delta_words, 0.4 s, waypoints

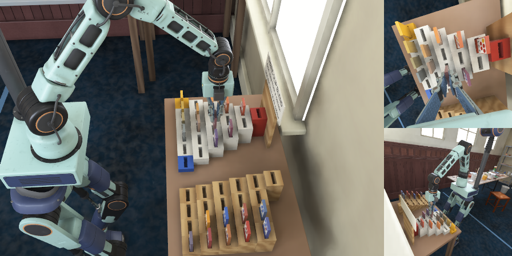R 84 1022 889, 0 100 0, 100 0 6, 8. Base. Camera 1153, 0 78 63, 100 0 0

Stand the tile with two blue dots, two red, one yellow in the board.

R left 1 down 30 tipaway 0 close 7 B500500500
